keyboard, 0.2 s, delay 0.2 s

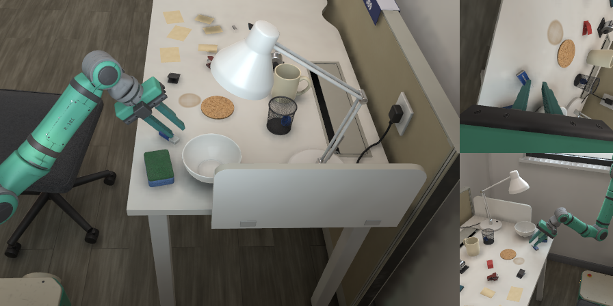R -100 858 852, 56 81 15, 78 -58 21, 30. Camera 895, 4 74 67, 100 -6 0

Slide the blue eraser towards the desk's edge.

> a15 w2 q6
